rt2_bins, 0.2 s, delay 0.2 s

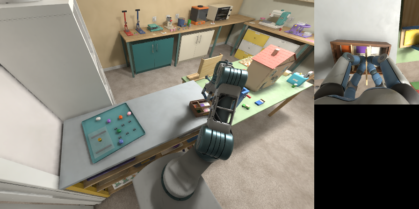R 428 -511 900, -1 -1 -100, -80 -59 1, 7, tips 0 -14 156, 12 0 157, 0 12 157, -13 0 157. Base. Head -25 49. Camera 12 129 1564, 60 -28 -75, -43 -91 0

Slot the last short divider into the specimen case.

0 128 126 125 129 129 127 255 128 125 131 133 128 132 128 133 132 123 128 132 128 128 128 128 128
